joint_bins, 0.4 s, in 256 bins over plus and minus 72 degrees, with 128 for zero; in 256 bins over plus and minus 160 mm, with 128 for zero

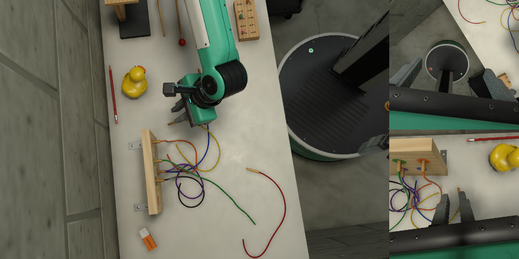R joints 95 59 -119 112 -130 69 -78, 597 -383 125, 42 -29 -86, -57 -82 0, 17. L joints 110 19 -85 100 -70 97 -97, 501 -4 424, 0 0 -100, 0 -100 0, 110. Torso joints 669. Camera 713 -233 964, -13 -11 -99, -62 79 -1

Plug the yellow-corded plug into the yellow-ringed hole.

119 126 124 122 119 117 130 40 128 128 128 128 128 128 128 255 128
